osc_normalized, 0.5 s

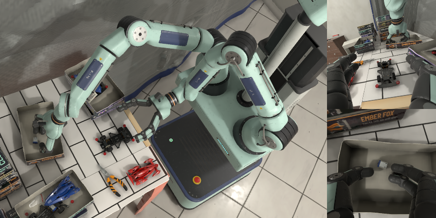R 849 -260 17, 45 -12 -89, -26 -97 0, 38, tips 0 -30 159, 15 31 160, -15 29 160. L 515 -121 114, 98 0 -22, -4 -99 -15, 133, tips 0 78 176, 15 -77 178, -15 -77 178. Camera 978 395 1547, -38 -31 -87, -83 52 17

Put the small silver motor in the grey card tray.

[-0.078, 0.022, 0.426, -0.082, -0.289, 0.001, 0.53, 0.000, 0.000, 0.000, 0.000, -0.015, -0.001, 0.000, 0.000, 0.000, 0.000, 0.000, 0.000, 0.000, 0.000, 0.000, -0.74, 0.000, 0.000, 0.000, 0.000, 0.000, 0.000, 0.000, 0.000, 0.000]
